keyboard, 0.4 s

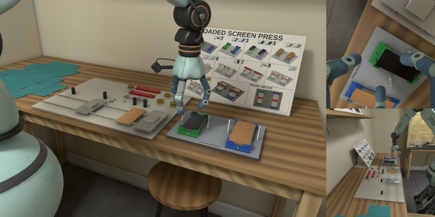R 76 318 705, 1 100 0, 42 0 91, 66, tips 0 -41 147, 36 21 146, -35 20 147. Base. Camera 424, 1 42 91, 100 -3 0

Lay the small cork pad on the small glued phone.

> a89 f5 w28
